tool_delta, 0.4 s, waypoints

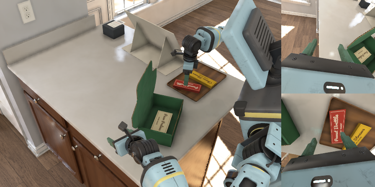R 241 870 1104, 0 100 0, 23 0 97, 78. L -88 806 660, -48 50 72, 83 0 56, 70. Base. Camera 969, 0 66 75, 100 0 0

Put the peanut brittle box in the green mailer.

R496538526500500515500 L500500500 B500500500
